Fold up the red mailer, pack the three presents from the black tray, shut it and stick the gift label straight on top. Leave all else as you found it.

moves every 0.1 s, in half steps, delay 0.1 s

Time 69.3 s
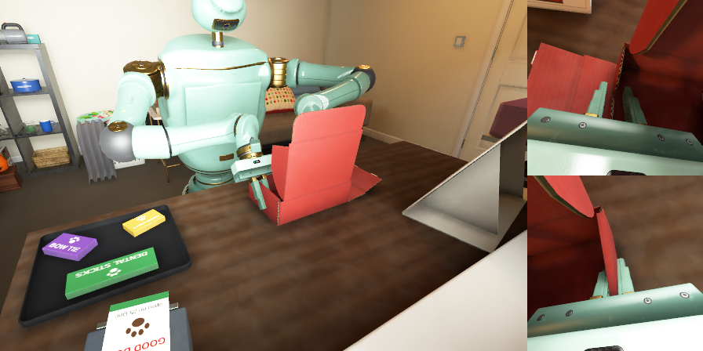C526 R507592398530578445412500452009e423550400 L552583426530577444412500453027e590529503

L522442542
L555468545502498498494
L581490547501500496500
L586500544501500496495
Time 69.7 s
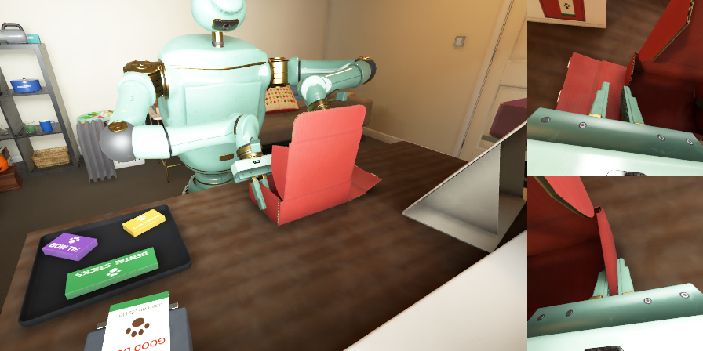C526 R507592398530578445412500452009e423550400 L559573436532576443412502453021e593522514

L588504544503500497500
L590504543503500497495
L587506542501500496500
L585512538501498496500
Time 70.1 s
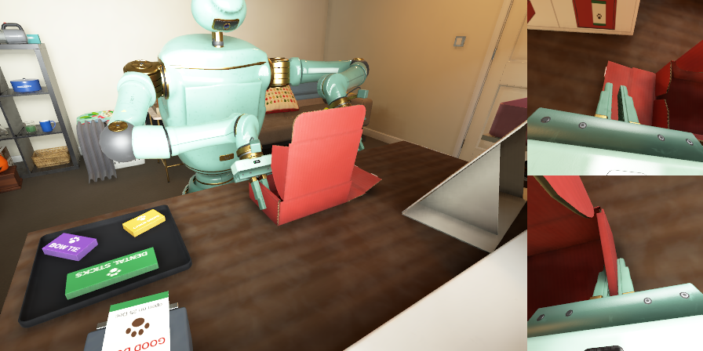C526 R507592398530578445412500452009e423550400 L578573445534576445412505453011e595525536

L562542521503498495500
L535574500505500493496e501512496
L515592486505500493500
L503590479503500493500
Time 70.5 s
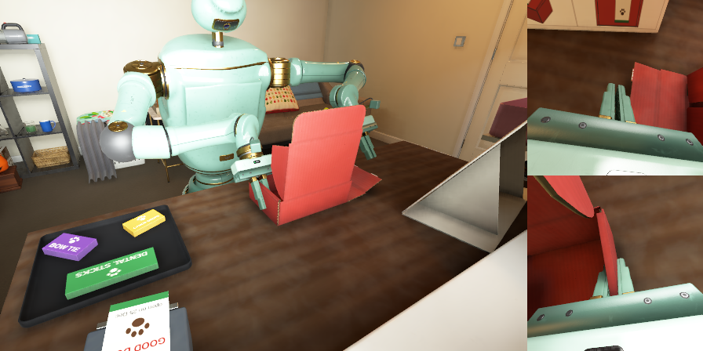C526 R507592398530578445412500452009e423550400 L590584448537576446412510453004e594528546

L483558477
L466516477500500500506
L458470477493500514500
L453442476486500528531
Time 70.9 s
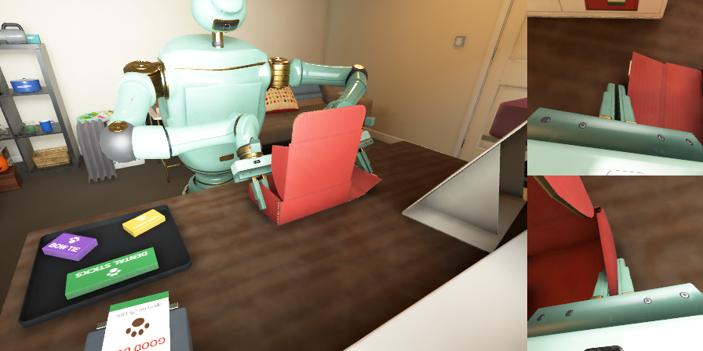C526 R507592398530578445412500452009e423550400 L586592444538575447413511453008e595531537

R502520498 L453442476483500533500
L458460477483500533526
L458466477481502535500
L453472472481502533515
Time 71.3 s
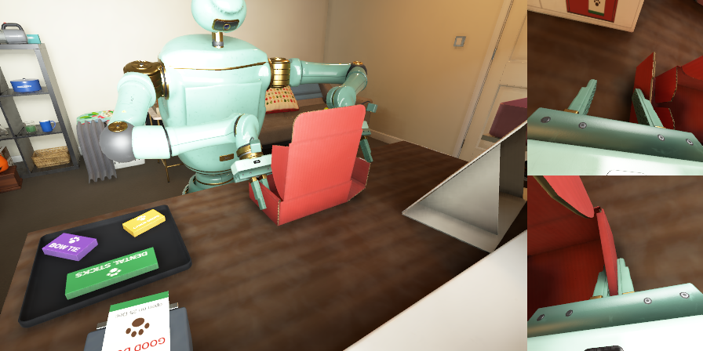C526 R507592398530578446412500452009e423550400 L577581440521575437413485453060e595528540

L441484466484500528500
L429496461489500523496e503502458
L425504458495502513500e502502436
L425508458499502504482e501504422
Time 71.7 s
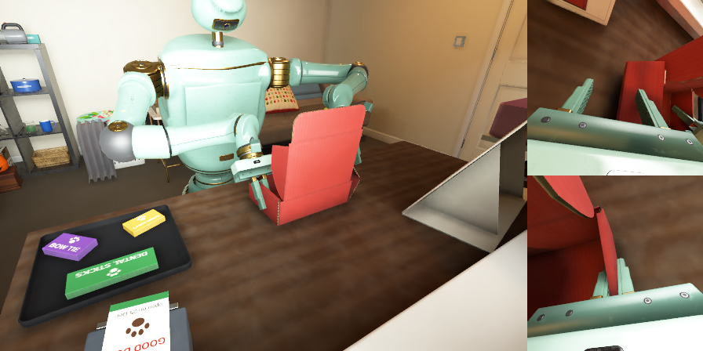C526 R507592398530578446412500452009e423550400 L565578433507571429418464456069e595529536

L430514463
L444518470503502497491
L460518478509502488500
L476520487515502476500
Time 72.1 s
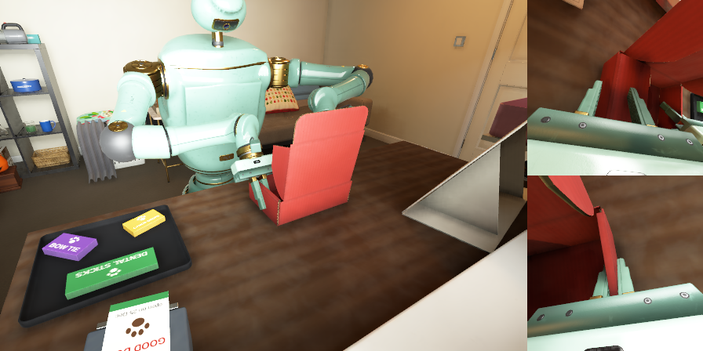C526 R507592398530578446412500452009e423550400 L552579426507570429418464456043e595530521

L490528490518502471500
L500538490522500472500
L504548491527500475500
L504552491530502479486
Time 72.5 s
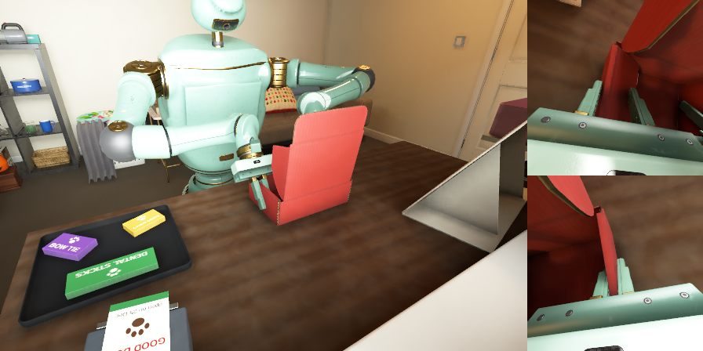C526 R507592398530578446412500452009e423550400 L549585424520577439413486453044e592530507

L509548496530502489500
L513536501525500501470
R502518498493500497500 L516526507518500506500e500492498
L519524510513500505490e504496507
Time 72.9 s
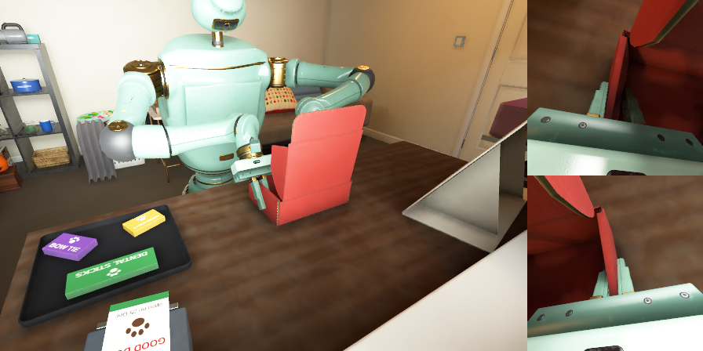C526 R507592397529578445412500453009e423550400 L551592424524585453412499453024e588529499

L521524510511498502490
L518524508508498498490
L515522505500500492490
L515520501491498488490
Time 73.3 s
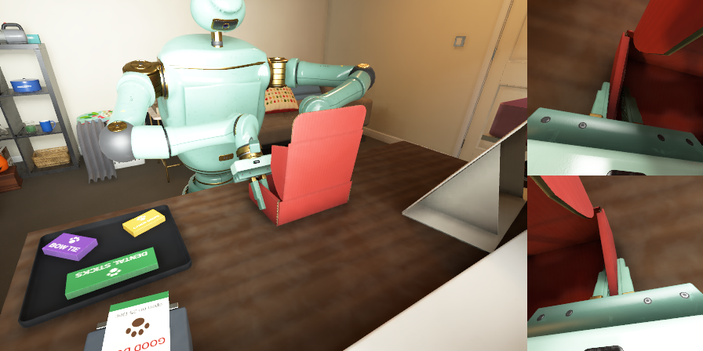C526 R507592397530578446412501453009e423550400 L552592424521587455412497453019e589528500

L514522499486498485500
L514524499486498483500
L514526497489498486500
L514530497494498491500
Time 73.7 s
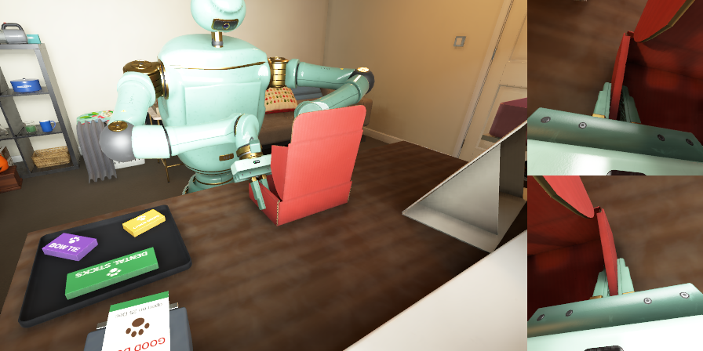C526 R507592397529578445412500453009e423550400 L552592424528578444412499453015e590531502

L514530497
L512532497
hold
L512530497502500498490
hold
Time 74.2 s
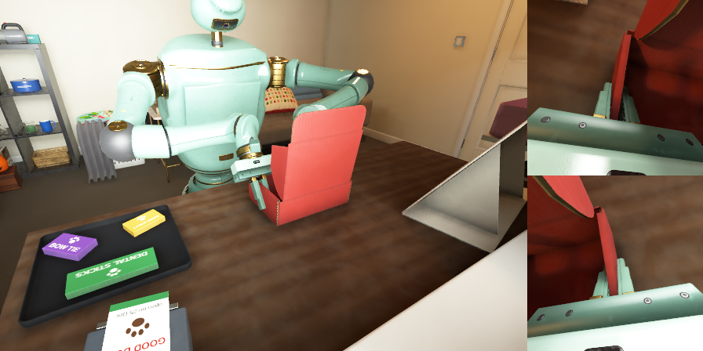C526 R507592397529578445412500453009e423550400 L552593424530576443412499453014e589533502

hold
L512530497
L512530497499500496504
hold
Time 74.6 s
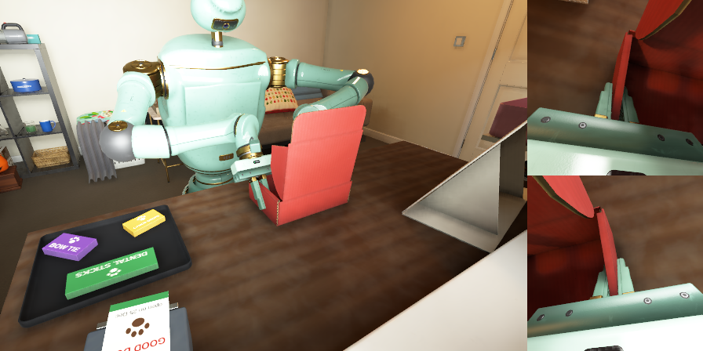C526 R507592397529578445412500453009e423550400 L553593424530577443412499453011e589532502

hold
L509524496499500496490
L509520496
L509516496
L507514496500500498506
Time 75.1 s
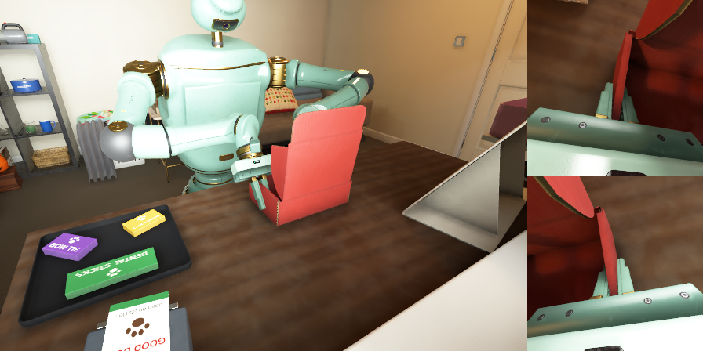C526 R507592397529578445412500453009e423550400 L553593424530577443412499453010e590533502

L507518496
L507522496
L507526496
L507528496
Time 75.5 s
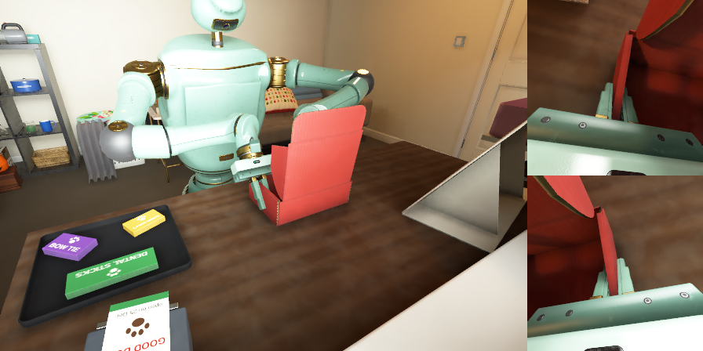C526 R507592397529578445412500453009e423550400 L553593424530577443412499453010e590533502

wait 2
L511516493
L510506491
L512498491
L510494491497498497490
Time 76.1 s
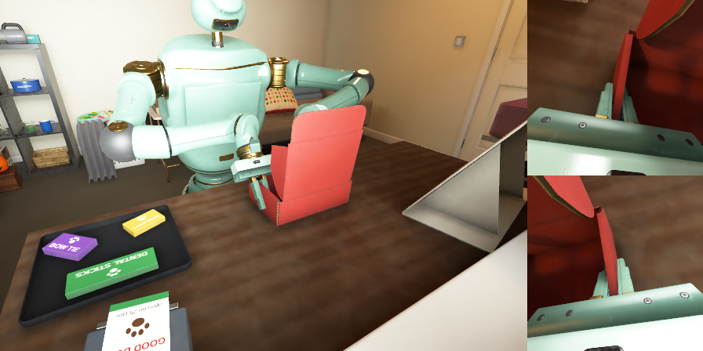C526 R506592397529578445412500453009e423550400 L553593424529577444411499454010e590533502

L509494494
hold
L507500496
L507506496497498497506
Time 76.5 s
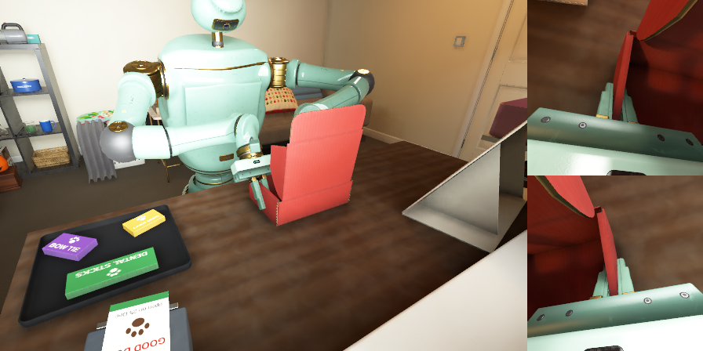C526 R507592397529578445411500454009e423550400 L553592423529577444411500454009e590532502

L507510496
L507512496e499502496
L507518496
L507522496
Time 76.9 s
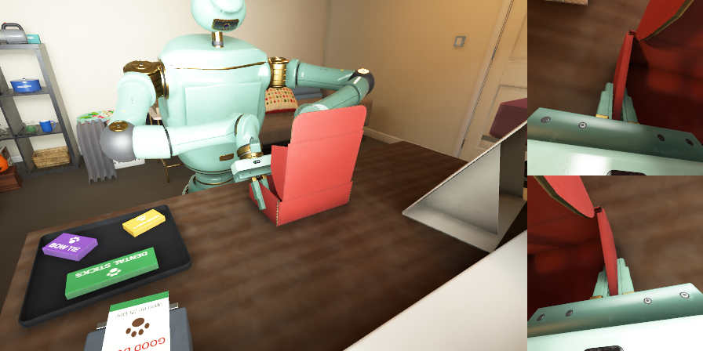C526 R507592397529578445411500453009e424550400 L553593423530577444411500454010e589532502

L507526496
L509528496
L509528496498498498500
hold
